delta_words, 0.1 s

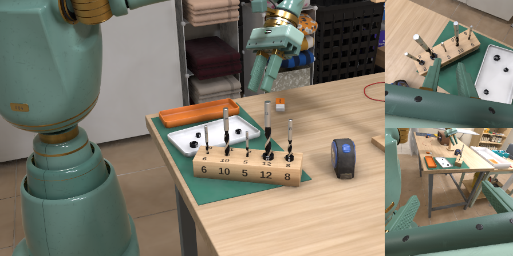R -702 254 1080, 96 27 -9, 1 -38 -93, 110. L 110 387 957, -38 75 -54, -59 26 77, 27. Camera 548, -3 44 90, 100 7 0

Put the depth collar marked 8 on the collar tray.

R right 0 L right 17 down 7 near 5 tipaway 1 ccw 8 tipleft 3
